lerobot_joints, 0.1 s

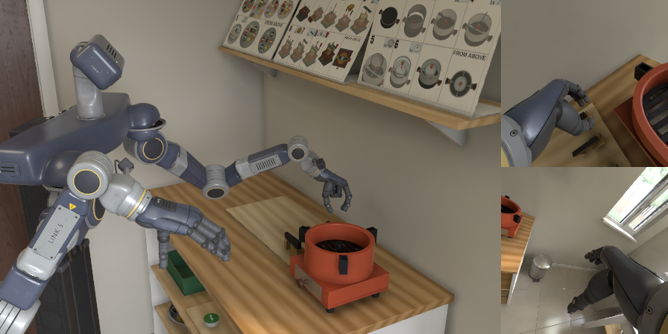R joints 87 78 -35 108 93 -94 6, 395 -375 427, 22 10 -97, 95 18 24, 96, tips 15 -12 123, 21 106 124, 4 106 125, -13 107 122, -28 104 102. L joints 46 55 -42 70 29 -73 30, 640 399 179, 11 -17 -98, -87 -49 -2, 33, tips 15 -23 124, 24 -70 126, 6 -71 125, -10 -40 66, -21 -40 59. Torso joints 673. Base. Camera 658 -1204 929, -17 92 -36, 98 18 -1
{"right_j1.pos": 87.3, "right_j2.pos": 77.9, "right_j3.pos": -35.3, "right_j4.pos": 108.0, "right_j5.pos": 92.8, "right_j6.pos": -94.5, "right_j7.pos": 5.6, "right_grip.pos": 100, "right_thumb_x.pos": 14.9, "right_thumb_y.pos": -12.1, "right_thumb_z.pos": 123.1, "right_index_x.pos": 21.1, "right_index_y.pos": 105.7, "right_index_z.pos": 124.2, "right_middle_x.pos": 3.9, "right_middle_y.pos": 106.3, "right_middle_z.pos": 125.3, "right_ring_x.pos": -12.5, "right_ring_y.pos": 106.7, "right_ring_z.pos": 121.6, "right_little_x.pos": -28.1, "right_little_y.pos": 104.4, "right_little_z.pos": 102.2, "left_j1.pos": 45.7, "left_j2.pos": 55.2, "left_j3.pos": -42.0, "left_j4.pos": 70.0, "left_j5.pos": 28.7, "left_j6.pos": -73.4, "left_j7.pos": 29.5, "left_grip.pos": 34, "left_thumb_x.pos": 15.1, "left_thumb_y.pos": -22.7, "left_thumb_z.pos": 124.0, "left_index_x.pos": 23.6, "left_index_y.pos": -70.3, "left_index_z.pos": 125.6, "left_middle_x.pos": 6.1, "left_middle_y.pos": -70.6, "left_middle_z.pos": 125.2, "left_ring_x.pos": -9.6, "left_ring_y.pos": -40.4, "left_ring_z.pos": 65.7, "left_little_x.pos": -21.0, "left_little_y.pos": -39.6, "left_little_z.pos": 59.2, "t1.pos": 672.6, "forward.pos": 0.0, "left.pos": 0.0, "turn_left.pos": 0.0}

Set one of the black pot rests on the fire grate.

{"right_j1.pos": 87.3, "right_j2.pos": 78.0, "right_j3.pos": -35.3, "right_j4.pos": 107.9, "right_j5.pos": 92.8, "right_j6.pos": -94.5, "right_j7.pos": 5.6, "right_grip.pos": 100, "right_thumb_x.pos": 14.9, "right_thumb_y.pos": -12.0, "right_thumb_z.pos": 123.1, "right_index_x.pos": 21.1, "right_index_y.pos": 105.6, "right_index_z.pos": 124.3, "right_middle_x.pos": 3.9, "right_middle_y.pos": 106.3, "right_middle_z.pos": 125.3, "right_ring_x.pos": -12.6, "right_ring_y.pos": 106.7, "right_ring_z.pos": 121.6, "right_little_x.pos": -28.1, "right_little_y.pos": 104.3, "right_little_z.pos": 102.2, "left_j1.pos": 48.0, "left_j2.pos": 53.6, "left_j3.pos": -40.7, "left_j4.pos": 65.2, "left_j5.pos": 29.2, "left_j6.pos": -68.1, "left_j7.pos": 28.1, "left_grip.pos": 34, "left_thumb_x.pos": 14.9, "left_thumb_y.pos": -22.7, "left_thumb_z.pos": 124.0, "left_index_x.pos": 23.6, "left_index_y.pos": -70.2, "left_index_z.pos": 125.6, "left_middle_x.pos": 5.7, "left_middle_y.pos": -70.9, "left_middle_z.pos": 125.1, "left_ring_x.pos": -9.7, "left_ring_y.pos": -40.4, "left_ring_z.pos": 65.5, "left_little_x.pos": -20.7, "left_little_y.pos": -39.6, "left_little_z.pos": 59.2, "t1.pos": 672.4, "forward.pos": -0.1, "left.pos": -0.1, "turn_left.pos": 0.0}
